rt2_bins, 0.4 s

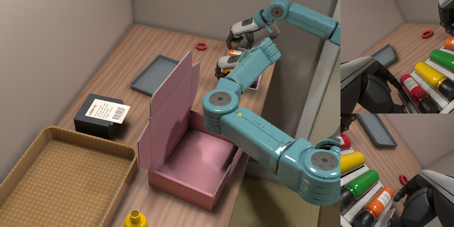R 785 -153 32, 12 -5 -99, 77 63 6, 23, tips 11 20 124, 15 72 125, 6 43 74. L 675 1 29, 14 -12 -98, -88 -46 -7, 22, tips 10 -20 124, 15 -72 125, 6 -43 74. Base. Camera -102 850 960, 57 -44 -69, -61 -80 1

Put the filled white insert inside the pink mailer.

0 128 127 128 128 128 128 236 131 129 128 128 128 128 128 128 128 128 128 128 128 128 128 236 131 127 128 128 128 128 128 128 128 128 128 128
